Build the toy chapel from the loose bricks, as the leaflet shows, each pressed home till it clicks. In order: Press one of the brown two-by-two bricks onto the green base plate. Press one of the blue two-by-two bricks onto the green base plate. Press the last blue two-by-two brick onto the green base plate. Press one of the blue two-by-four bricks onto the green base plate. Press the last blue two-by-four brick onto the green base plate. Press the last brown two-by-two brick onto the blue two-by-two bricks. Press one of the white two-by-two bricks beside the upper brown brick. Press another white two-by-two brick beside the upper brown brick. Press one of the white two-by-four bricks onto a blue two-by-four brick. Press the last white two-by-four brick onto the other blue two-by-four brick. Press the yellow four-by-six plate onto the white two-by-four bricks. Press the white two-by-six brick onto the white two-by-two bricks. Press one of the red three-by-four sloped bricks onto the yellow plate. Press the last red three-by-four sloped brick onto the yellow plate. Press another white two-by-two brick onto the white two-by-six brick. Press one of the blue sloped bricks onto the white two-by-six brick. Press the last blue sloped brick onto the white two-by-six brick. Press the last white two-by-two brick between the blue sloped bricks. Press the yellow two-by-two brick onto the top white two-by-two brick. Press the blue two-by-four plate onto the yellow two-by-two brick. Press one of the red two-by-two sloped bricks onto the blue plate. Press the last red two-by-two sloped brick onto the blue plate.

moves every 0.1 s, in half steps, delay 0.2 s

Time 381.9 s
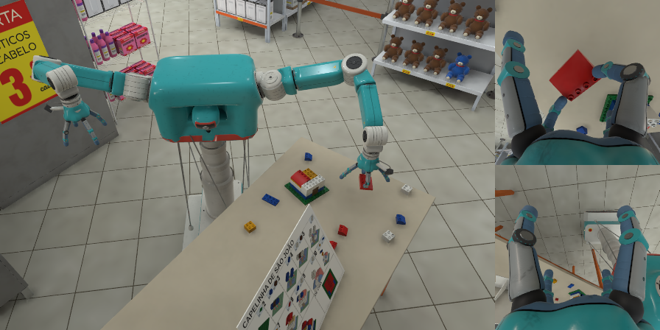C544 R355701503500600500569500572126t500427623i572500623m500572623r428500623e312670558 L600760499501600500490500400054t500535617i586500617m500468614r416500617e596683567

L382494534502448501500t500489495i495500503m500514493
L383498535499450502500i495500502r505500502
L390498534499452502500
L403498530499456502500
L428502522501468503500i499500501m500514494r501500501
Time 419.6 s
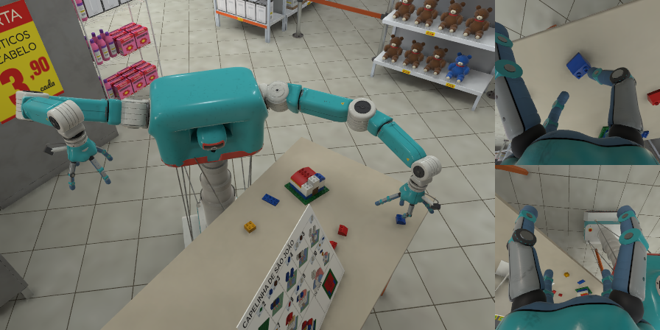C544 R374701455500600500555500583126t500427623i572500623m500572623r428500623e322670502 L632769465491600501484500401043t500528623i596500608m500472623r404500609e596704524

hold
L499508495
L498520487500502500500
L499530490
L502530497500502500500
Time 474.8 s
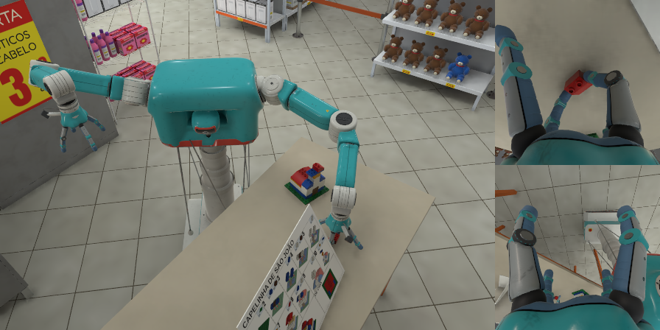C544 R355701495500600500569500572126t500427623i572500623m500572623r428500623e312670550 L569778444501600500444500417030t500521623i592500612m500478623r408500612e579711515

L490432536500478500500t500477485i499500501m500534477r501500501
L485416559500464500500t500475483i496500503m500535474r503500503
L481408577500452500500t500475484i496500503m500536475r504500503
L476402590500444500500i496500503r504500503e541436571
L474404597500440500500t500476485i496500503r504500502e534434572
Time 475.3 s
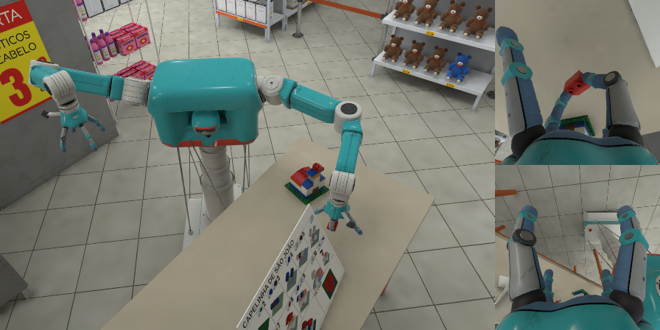C544 R355701495500600500569500572126t500427623i572500623m500572623r428500623e313670550 L566765452500600500458500409025t500518622i590500614m500479622r410500614e585703521

L473410598501438503500r503500502
L474420597501438503500
L474440597502438501500r505500503
L475460595502440501500r504500502
L477480589501446503500
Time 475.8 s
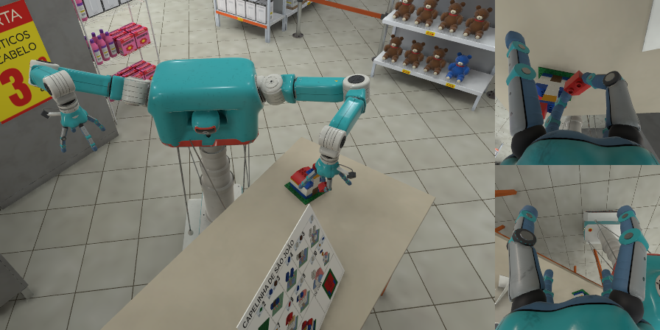C544 R355701495500600500569500572126t500427623i572500623m500572623r428500623e312670550 L560743474500600499505499400025t500518622i585500617m500479622r415500617e593687541

L480492576499452502500m500536474r502500501
L486500554500464500500r503500502
L491504534502478501500
L495510516502490501500
L500512504r500500499
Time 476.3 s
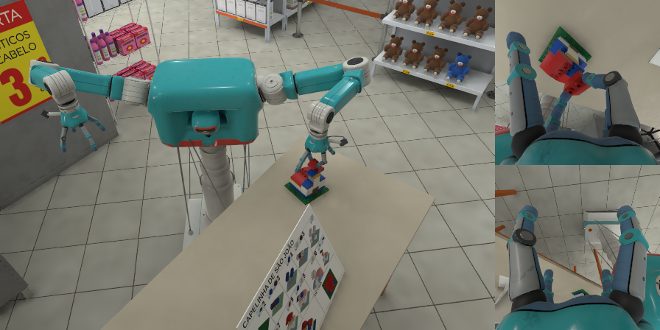C544 R355701496500600500569500572126t500427623i572500623m500572623r428500623e312670550 L554736498501600499554499416025t500518622i585500618m500479622r420500620e595681557

hold
hold
L500498500r503500501
hold
L500500500
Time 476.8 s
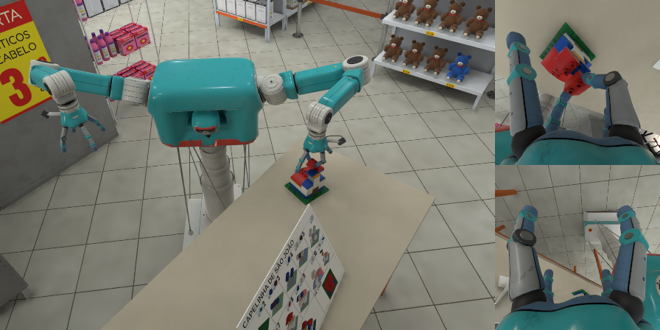C544 R355701496500600500569500572126t500427623i572500623m500572623r428500623e312670550 L553738499500600500558500418025t500518622i585500618m500479622r422500620e596680558

L501506498503500502500
L503512495505500503500
L503516495
L503516499
L502518504
L502518504
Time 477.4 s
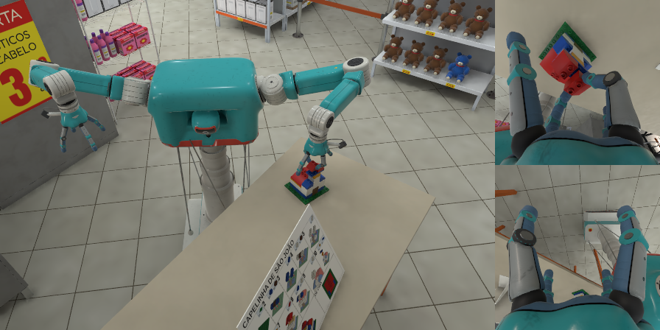C544 R355701495500600500569500572126t500427623i572500623m500572623r428500623e312670550 L553741498499600502558503418025t500518622i585500618m500479622r425500622e596682556

L501514503
L501508503
hold
L503500499
L500502500
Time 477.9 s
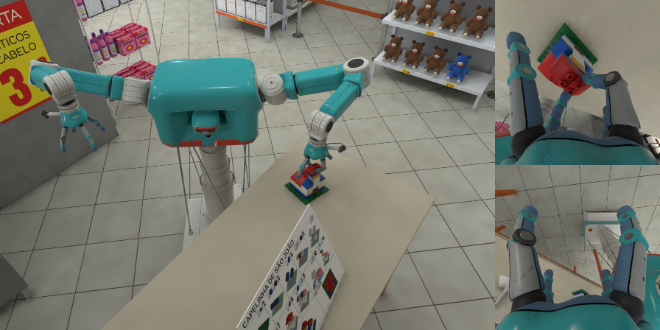C544 R355701495500600500569500572126t500427623i572500623m500572623r428500623e312670550 L554746499499600502558503418025t500518622i585500618m500479622r425500622e596682556

L499506502
L500510504
L501516505
L501518505503500499500
L501516505
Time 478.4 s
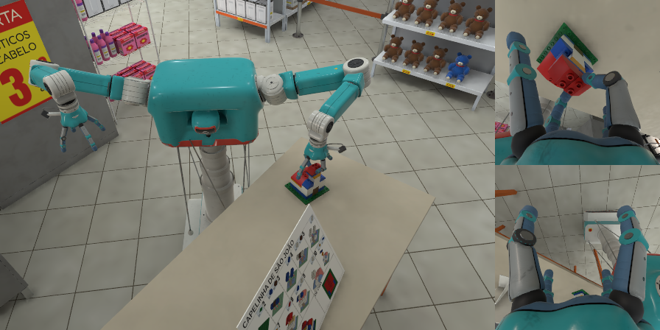C544 R355701496500600500569500572126t500427623i572500623m500572623r428500623e312670550 L554746499499600502558502418025t500518622i585500618m500480622r425500622e596682557

hold
Lm500535476
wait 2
L502508504t500487493m500520490
L501502503500500500500t500501500m500501500
L500500500t500501500m500499500
L500496500t500502500m500498500
L500494500
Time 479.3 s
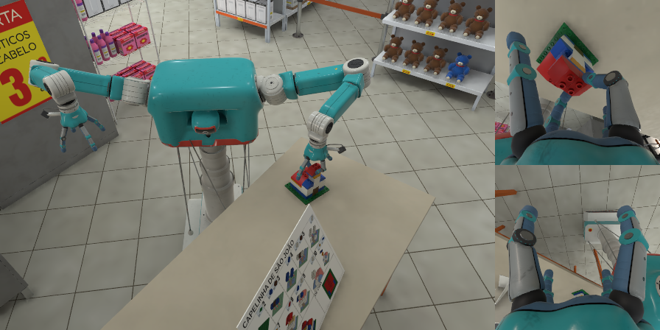C544 R355701496500600500569500572126t500427623i572500623m500572623r428500623e312670550 L554747499499600502558502418026t500519622i585500618m500479622r425500622e596683556

L500490500t500501500
L500478500
L498460503t500504500i501500499m500497500r499500499
L492430516t500514501i506500496m500486501r490500495
L485404533t500514501i505500497m500487501r488500494
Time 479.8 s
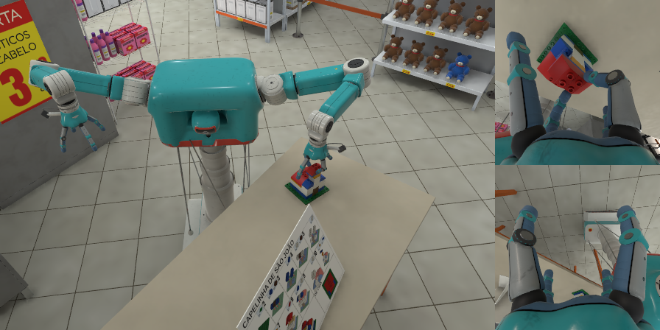C544 R355701496500600500569500572126t500427623i572500623m500572623r428500623e312670550 L554745499499600502558502418031t500521622i585500618m500477622r425500622e596682556

L473400563498500499500i510500492r485500491
L464412583i507500494r488500491
L467442574498500499500t500502500i506500495r491500493
L477472549i505500496
L490490524r497500498
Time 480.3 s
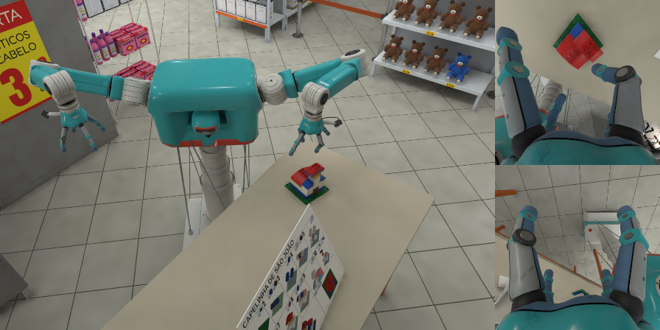C544 R355701496500600500569500572126t500427623i572500623m500572623r428500623e313670550 L548723511500600501558500418058t500536623i591500613m500464623r410500613e595676565

L497496510r498500499
hold
hold
hold
Lr499500499
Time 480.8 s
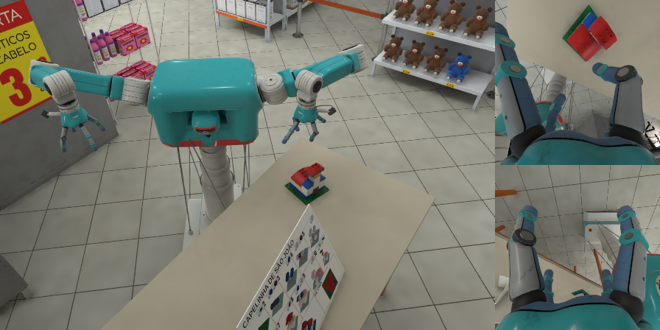C544 R355701496500600500569500572126t500427623i572500623m500572623r428500623e312670550 L545720517501600500558500418059t500537623i596500608m500464623r404500609e594675570

hold
hold
hold
hold
hold
